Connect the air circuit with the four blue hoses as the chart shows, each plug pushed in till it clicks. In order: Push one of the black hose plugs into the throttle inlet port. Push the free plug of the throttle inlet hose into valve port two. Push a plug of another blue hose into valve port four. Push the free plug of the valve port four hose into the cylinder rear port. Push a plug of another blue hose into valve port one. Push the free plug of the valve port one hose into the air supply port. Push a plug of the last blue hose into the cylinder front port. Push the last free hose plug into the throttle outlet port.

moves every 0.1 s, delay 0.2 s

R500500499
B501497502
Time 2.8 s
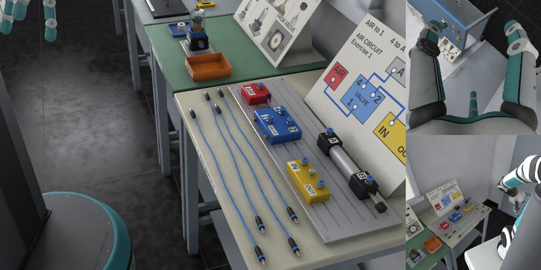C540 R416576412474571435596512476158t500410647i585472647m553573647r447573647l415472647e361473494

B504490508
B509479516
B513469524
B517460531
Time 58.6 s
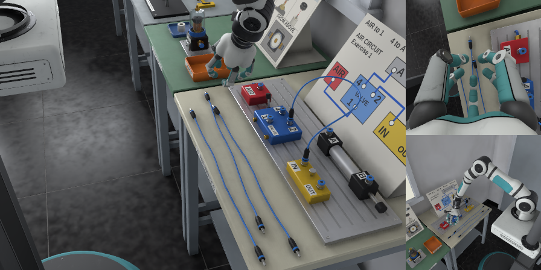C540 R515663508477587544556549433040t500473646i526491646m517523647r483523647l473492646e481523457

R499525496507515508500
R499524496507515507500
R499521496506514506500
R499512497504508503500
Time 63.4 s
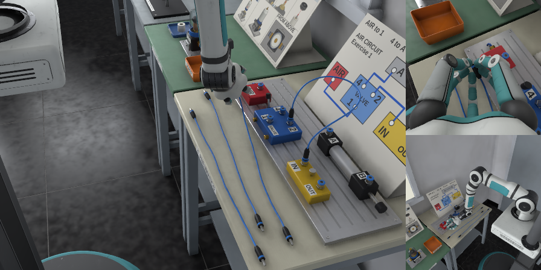C540 R522678517524561576553557437019t500483645i515495645m512513645r488513645l485495645e486540459

R510508503
R507508501i501500500m497500499r503501500
R504505499t500497500i504499501m499503500r501503500l497499501
R503503499t500494501i506498502m501505501r499505501l494498502
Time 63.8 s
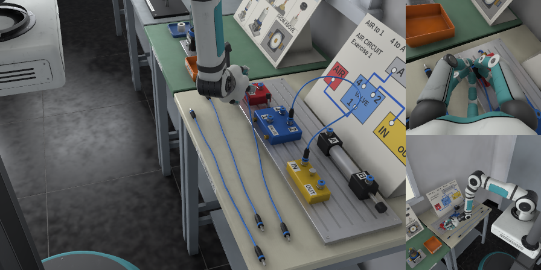C540 R527681520533553578559552439019t500483645i515495645m512513645r488513645l485495645e487547461

R503503500m501506502r499506502l494498502
R502502500m501505502r500506502
hold
Ri501500500r500502500
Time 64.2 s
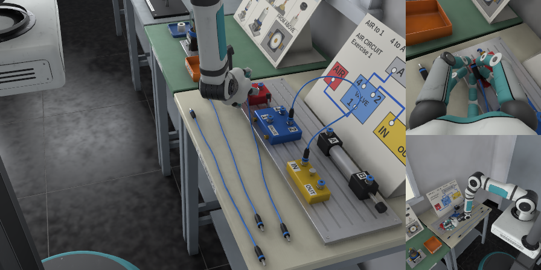C540 R529682520533553578559552439027t500478646i520493646m513517646r487517646l479493646e487550461

R500499499m500504501
hold
Rm499504501
R500499498m499504501
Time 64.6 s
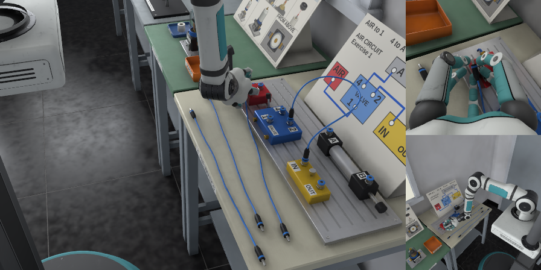C540 R529683520533553578559552439029t500477646i521493646m514517646r486519647l478493647e487550461

R500499495m499505501
R500499494t500503500i497501500m497499500r502498500l503501500
R499499496t500504500i496501500m496497500r503496500l505502500
Rt500504500i496501500r503496500
Rt500504500i496501500m496497500r503496500l504502500
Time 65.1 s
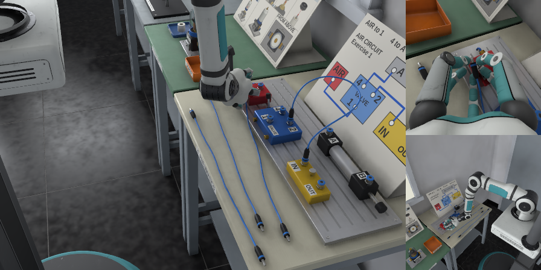C540 R529682519533553578559552439029t500478646i521493646m514518647r486519647l479493647e488550460

R499498500t500504498i494502497m495495497r504495497l506502497
Rt500513492i481506488m487484487r512483487l519506487
Rt500522484i470510475m480474474r519474474l531510474
Rt500519487i474509479m483478479r517478479l526508479
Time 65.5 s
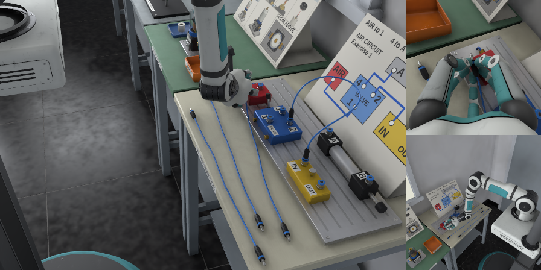C540 R529682519533554578559552438018t500483646i516495646m511513646r489514646l485495646e488549460

hold
Rt500518488i474509480m483479480r516478480l526509479
Ri473509479m483478479r517478479l527509478
Rt500519487i473509478m482478478r517477478
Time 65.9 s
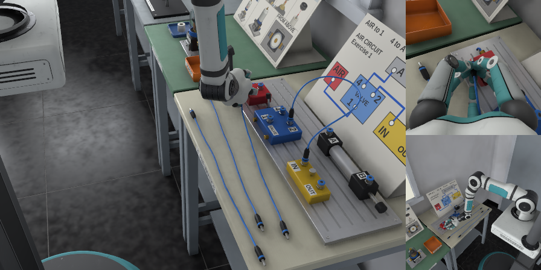C540 R529682519533553578559552439007t500488643i511496642m508508642r493509642l489497642e488549460

Rt500519486i472509476m482477477r517477477l528509476
R499498499499499499500t500520485i471510475m481476475r518476475l529509475
R497491498498497497500t500521485i471510474r518475475l530510474
R495484497497494496500t500521484i470510473m480475474r519475474l530510473
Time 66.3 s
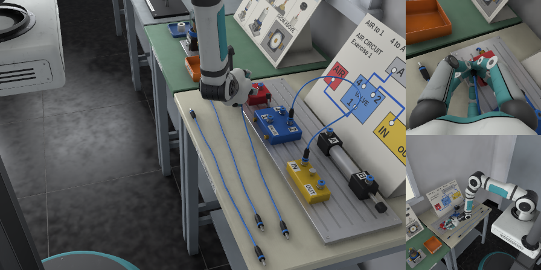C540 R529682519533553578559552439007t500488643i511496643m508508642r493509642l489497642e488549460

R496481497495491493500t500522484m480475473r519475473l531510472
R497483497493488491500t500522483i469511472m479474472r519474472
R498485496492486490500t500523483i468511471m479474471l532510471
R500485495493486489500t500523482i468511470m479474470r520473471l533510470
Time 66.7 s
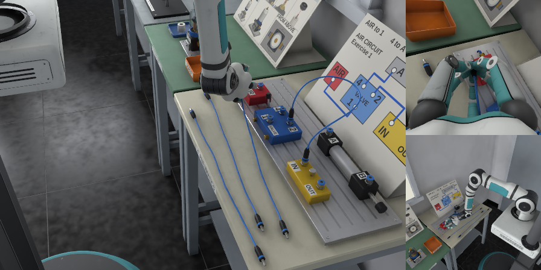C540 R527677518531555578568545441007t500488643i511496643m508508642r493509642l490497642e487543459

R501485493493487489500i467511469m478473469r520472470l533511469
R502486492493487490500t500524481i467512468m478473468r521472469l534511468
R503487492493487489500m478472468
R504488491493487489500
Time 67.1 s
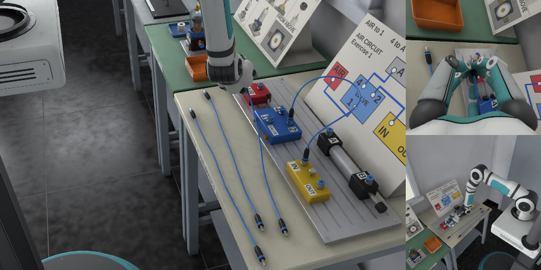C540 R527671516524560576584526453006t500489643i511496643m508508642r493509642l490497642e486536457

R505490490493487489500
R506491490493487489500
R507492490493488489500
R508492490493488489500
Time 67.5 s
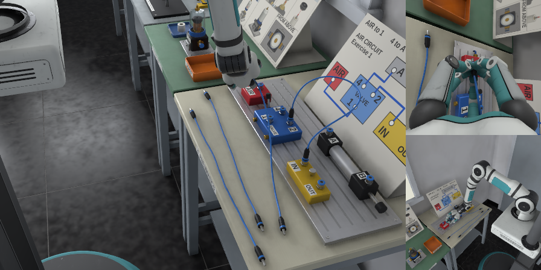C540 R529666513520564574595507469006t500489643i511496643m508508642r494509642l490497642e485530454

R507493490492487489500
R508494489492487488500
R509494489493488488500
R508496489493488489500
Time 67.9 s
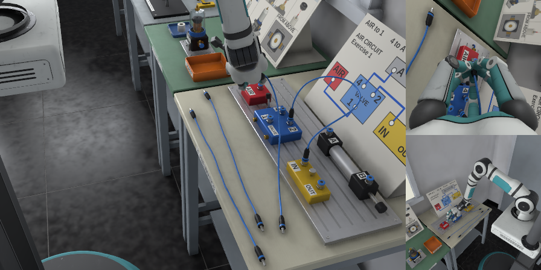C540 R532664509517570570599488488006t500489643i511496643m508508642r494509642l490497642e485526451

R508496490492487490500
R508496490492487489500
R508497490493487489500
R508497490493487489500
